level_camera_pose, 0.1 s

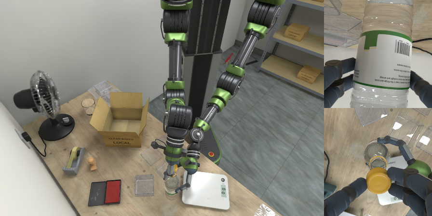R 39 740 390, 1 100 2, 26 -2 96, 24, tips 0 -21 144, 12 20 146, -12 19 146. L 38 903 395, -69 47 -55, 63 0 -78, 57, tips 0 41 145, 12 -33 147, -12 -32 147. Camera 1867, 0 72 69, 100 1 0
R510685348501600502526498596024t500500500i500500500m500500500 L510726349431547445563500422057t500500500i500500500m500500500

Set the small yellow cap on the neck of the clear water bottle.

R510687348502600502527498596010t500517494i500484494m500485495 L510726349431547445563500422042t500481497i500515497m500515497
